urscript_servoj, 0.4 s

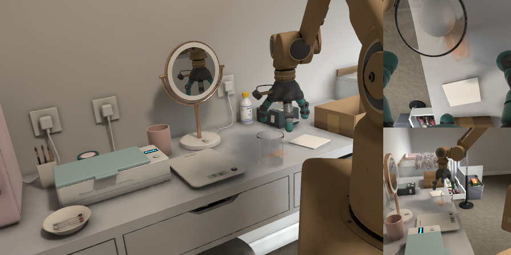R joints 72 49 138 0 89 7, 222 -574 125, 0 -1 -100, 20 -98 1, 124, tips 0 -72 120, 63 36 120, -63 36 120. Torso joints 109. Camera 157 398 425, 34 -89 -30, -94 -33 -10
servoj([1.2481, 0.8633, 2.4028, -0.0025, 1.5595, 0.1216])
rq_move(18)
set_thumb([0.000, -0.072, 0.120])
set_index([0.063, 0.036, 0.120])
set_middle([-0.063, 0.036, 0.120])
set_torso([0.109])

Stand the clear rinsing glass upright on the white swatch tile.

servoj([1.1606, 0.7923, 2.4714, 0.0003, 1.5641, 0.2085])
rq_move(17)
set_index([0.064, 0.036, 0.119])
